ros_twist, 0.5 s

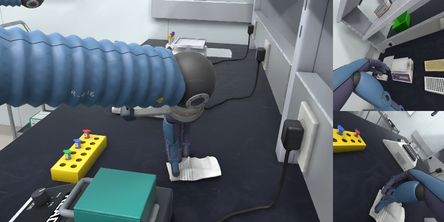R 573 -743 16, 4 -2 -100, 54 84 1, 30, tips 16 12 144, 23 56 142, 6 58 142, -11 71 138. L 842 -83 375, 0 0 -100, -100 0 0, 116, tips 15 27 139, 23 -111 142, 6 -111 142, -10 -112 137. Camera 239 -1185 373, 52 75 -40, 83 -56 2

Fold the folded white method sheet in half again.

right_twist: {linear: {x: 0.001, y: 0.002, z: -0.004}, angular: {x: -0.15, y: 0.10, z: 0.00}}
right_gripper: {position: 0.029}
right_thumb: {thumb_x: 0.000, thumb_y: 0.000, thumb_z: 0.000}
right_index: {index_x: 0.000, index_y: 0.000, index_z: 0.000}
right_middle: {middle_x: 0.000, middle_y: 0.000, middle_z: 0.000}
right_ring: {ring_x: 0.000, ring_y: 0.000, ring_z: 0.000}
left_twist: {linear: {x: 0.001, y: -0.001, z: -0.001}, angular: {x: 0.00, y: 0.00, z: 0.00}}
left_gripper: {position: 0.116}
left_thumb: {thumb_x: 0.000, thumb_y: 0.000, thumb_z: 0.000}
left_index: {index_x: 0.000, index_y: 0.000, index_z: 0.000}
left_middle: {middle_x: 0.000, middle_y: 0.000, middle_z: 0.000}
left_ring: {ring_x: 0.000, ring_y: 0.000, ring_z: 0.000}
